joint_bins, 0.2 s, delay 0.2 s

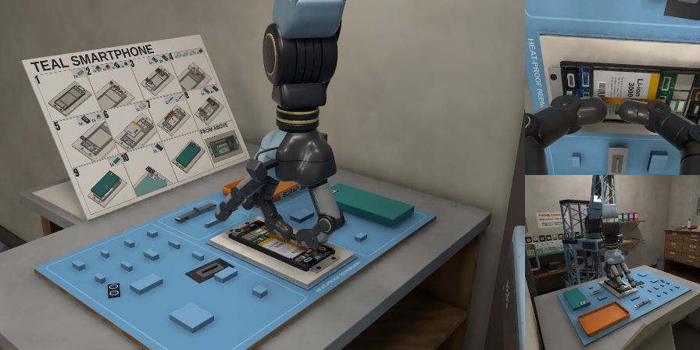R joints 28 30 -12 128 16 24 -32, 451 -313 899, 0 1 -100, 93 -36 0, 10, tips 0 -18 158, 30 124 157, 0 16 160, -30 124 157. Torso joints 527. Camera 226 430 1308, 33 -87 -37, -94 -35 0

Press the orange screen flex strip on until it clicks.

129 131 129 126 129 126 127 17 128 128 128 128 128 128 128 128 129 128 128 128 128
